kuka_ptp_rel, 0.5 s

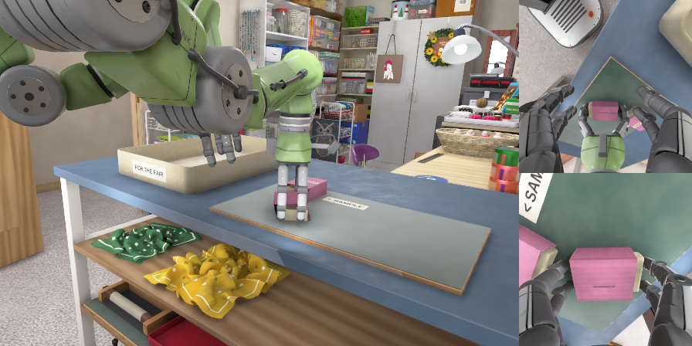R joints -30 -5 54 51 136 125 -67, 465 25 868, 0 0 -100, -61 -79 0, 100, tips 18 -58 147, 18 58 146, -18 58 146, -18 -58 147. L joints -13 -43 61 106 126 148 9, 361 108 970, 16 -13 -98, 61 79 -1, 90, tips 19 53 147, 18 -53 146, -18 -53 147, -18 53 147. Torso joints 764. Base. Camera 15 -522 1117, 54 80 -25, 83 -56 2

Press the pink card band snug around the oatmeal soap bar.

R: PTP_REL {A1 -0.27, A2 1.06, A3 -0.67, A4 -0.60, A5 0.21, A6 -0.34, A7 0.47}
R: GRIP(99.6)
